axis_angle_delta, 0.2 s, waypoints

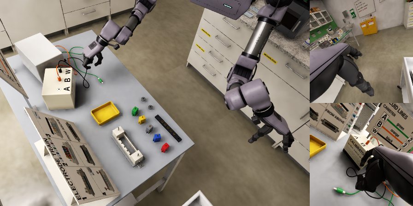R 420 -438 121, 15 -1 -99, 89 -44 14, 14, tips 15 26 109, 23 66 109, 5 44 74, -11 40 66, -27 38 60. L 513 424 324, 21 20 -96, 22 -96 -15, 96, tips 15 12 123, 26 -105 124, 5 -106 125, -16 -106 122, -40 -102 103. Base. Camera 1057 148 1012, -56 -18 -81, -47 87 13

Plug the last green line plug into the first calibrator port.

right position: -2.7 -1.0 -3.7; rotation: 0.99 -0.07 -0.14 17.2; gripper: 1.3; thumb: 0.0 0.0 0.0; index: 0.0 0.1 0.0; middle: 0.0 0.0 0.0; ring: 0.0 0.0 -0.1; little: 0.0 0.0 -0.1
left position: 0.0 0.0 0.0; rotation: 0.94 -0.33 0.09 0.1
base: 0.0 0.0 0.0
